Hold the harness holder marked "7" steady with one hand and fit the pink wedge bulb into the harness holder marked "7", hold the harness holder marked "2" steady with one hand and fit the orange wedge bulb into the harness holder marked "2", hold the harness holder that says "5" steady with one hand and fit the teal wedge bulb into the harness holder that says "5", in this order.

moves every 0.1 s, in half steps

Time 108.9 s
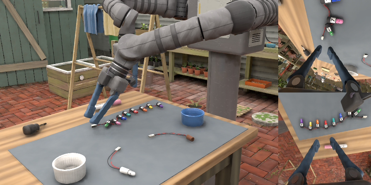C518 R486579522499600499424499435040e468499603 L457592471449584485556519419022e570513471

R448450551 L490514536459528486500
R460470526 L495510517474518490500
hold
R492494503
R498498501
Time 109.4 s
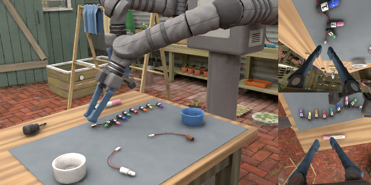C518 R479573529500600500424500435040e467495611 L455594476451584475545500411022e564510476

hold
hold
L500514500500492500494
L500526500500486500500
L498534501500486500500
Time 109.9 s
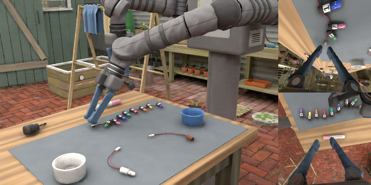C518 R479572529500600500424500435040e467495611 L455597476453584473549500413016e563511477

L498532501
L500524500
L500518500
hold
hold
